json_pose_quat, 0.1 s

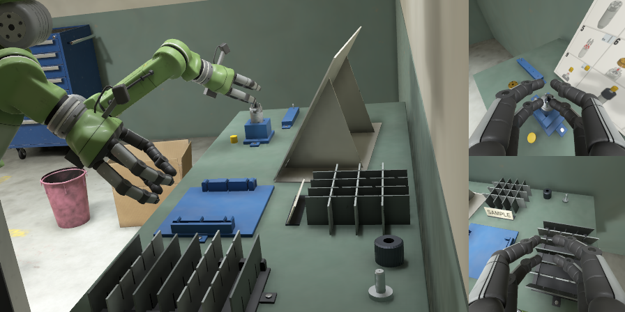R 599 -304 167, 69 16 -71, 23 -97 0, 17, tips 18 -16 146, 18 17 146, -18 17 146, -18 -17 146. L 573 406 129, 57 63 -53, 74 -67 0, 8, tips 18 13 147, 18 -12 146, -18 -13 147, -18 12 146. Base. Camera 947 -1048 469, -28 91 -32, 96 25 -12
{"right": {"position": [0.599, -0.304, 0.167], "rotation": [0.043, -0.918, -0.107, -0.380], "gripper": 0.017, "thumb": [0.018, -0.016, 0.146], "index": [0.018, 0.017, 0.146], "middle": [-0.018, 0.017, 0.146], "ring": [-0.018, -0.017, 0.146]}, "left": {"position": [0.573, 0.406, 0.129], "rotation": [0.197, -0.799, -0.355, -0.443], "gripper": 0.008, "thumb": [0.018, 0.013, 0.147], "index": [0.018, -0.012, 0.146], "middle": [-0.018, -0.013, 0.147], "ring": [-0.018, 0.012, 0.146]}, "base": [0.000, 0.000, 0.000]}

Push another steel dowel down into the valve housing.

{"right": {"thumb": [0.018, -0.017, 0.146]}, "left": {"position": [0.573, 0.406, 0.138], "thumb": [0.018, 0.012, 0.146], "index": [0.018, -0.011, 0.146], "middle": [-0.018, -0.012, 0.146], "ring": [-0.018, 0.013, 0.146]}}
